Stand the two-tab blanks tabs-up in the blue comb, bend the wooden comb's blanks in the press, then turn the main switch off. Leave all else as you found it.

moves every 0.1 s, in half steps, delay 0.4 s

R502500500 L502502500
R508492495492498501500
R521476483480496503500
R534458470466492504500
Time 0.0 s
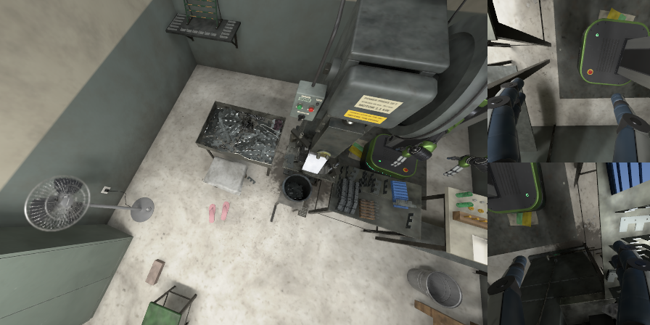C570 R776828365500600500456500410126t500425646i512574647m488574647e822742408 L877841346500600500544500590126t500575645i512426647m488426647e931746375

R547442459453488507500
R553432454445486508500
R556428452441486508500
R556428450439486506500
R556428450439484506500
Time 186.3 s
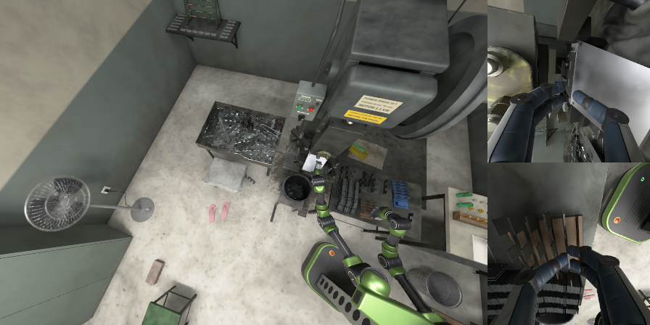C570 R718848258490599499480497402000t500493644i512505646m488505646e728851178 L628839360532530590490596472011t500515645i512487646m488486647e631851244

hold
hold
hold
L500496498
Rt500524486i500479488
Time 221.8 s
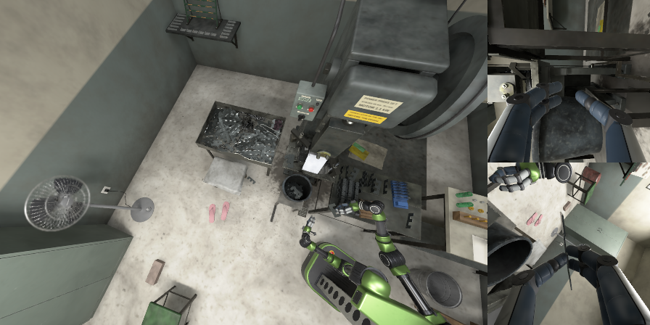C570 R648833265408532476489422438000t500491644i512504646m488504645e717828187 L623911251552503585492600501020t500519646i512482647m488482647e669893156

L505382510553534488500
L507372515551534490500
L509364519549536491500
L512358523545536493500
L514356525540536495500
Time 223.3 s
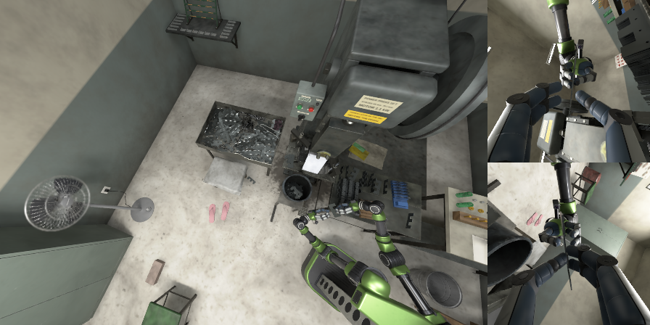C570 R648834265408532476489422438000t500491644i512504646m488504645e717828187 L633841261582444515532565569020t500519646i512482647m488482647e637893182

hold
hold
L500500498
hold
hold
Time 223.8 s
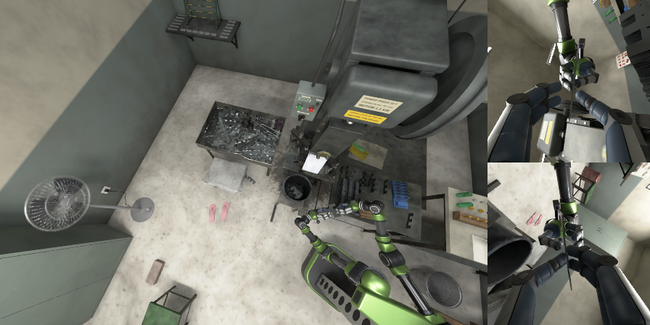C570 R648834265408532476489422438000t500491644i512504646m488504645e717828187 L635840261581444515533565569020t500519646i512482647m488482647e638893182

hold
hold
hold
hold
hold
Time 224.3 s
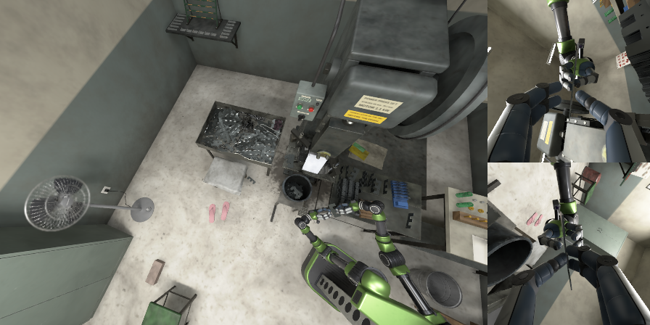C570 R648833265408532476489422438000t500491644i512504646m488504645e717828187 L635840261581444515533565569020t500519646i512482647m488482647e638893182

hold
hold
hold
hold
hold
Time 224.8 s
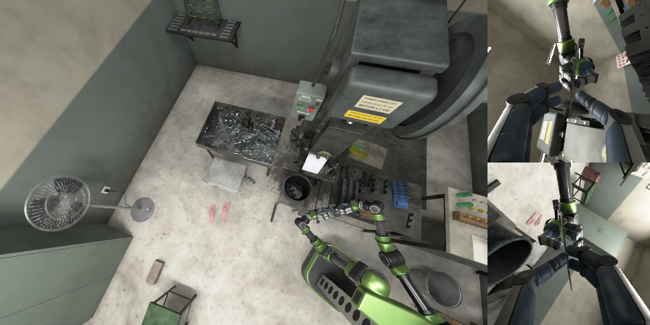C570 R648833265408532476489422438000t500491644i512504646m488504645e717828187 L635840261581444515533565569020t500519646i512482647m488482647e638893182

hold
hold
hold
hold
hold
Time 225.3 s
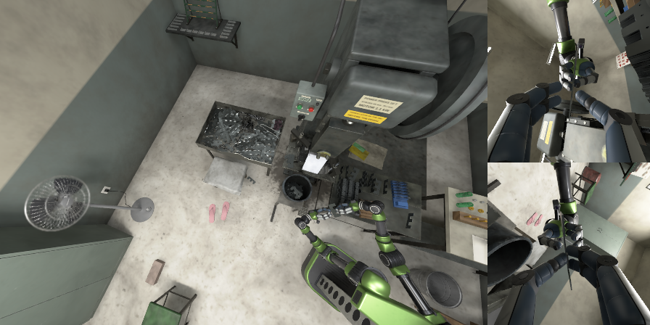C570 R648833265408532476489422438000t500491644i512504646m488504645e717828187 L635840261581444515533565569020t500519646i512482647m488482647e638893182

hold
hold
hold
hold
hold
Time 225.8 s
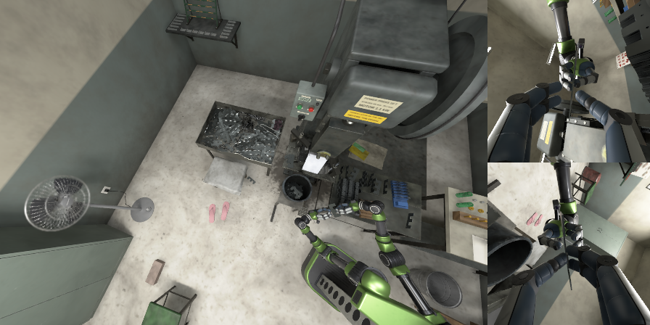C570 R648833265408532476489422438000t500491644i512504646m488504645e717828187 L635840261581444515533565569020t500519646i512482647m488482647e638893182

hold
hold
Ri500477486
hold
hold
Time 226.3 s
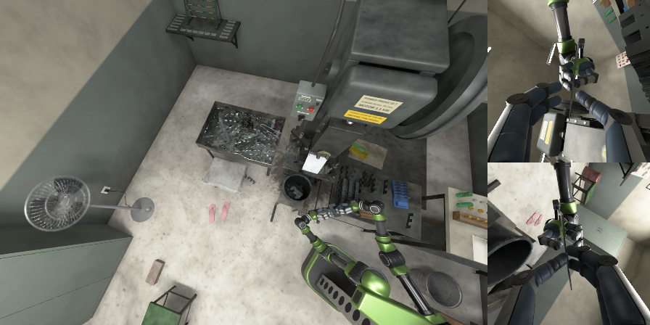C570 R648833265408532476489422438000t500491644i512504646m488504645e717828187 L635840261581444515533565569020t500519646i512482647m488482647e638893182

hold
hold
hold
L516492505t500495500i500506500m500505500
L529486510
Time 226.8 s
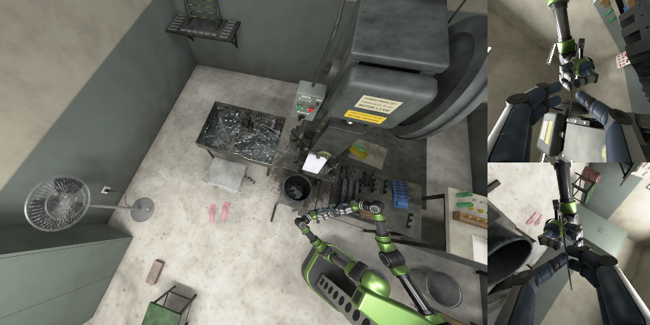C570 R648833265408532476489422438000t500491644i512504646m488504645e717828187 L635840261581444515533565569020t500519646i512482647m488482647e638893182

L529486510t500495500i500506500m500505500
L518490505t500495500i500506500m500505500
Lt500495500i500506500m500505500
Lt500495500i500506500m500505500
Lt500495500i500506500m500505500
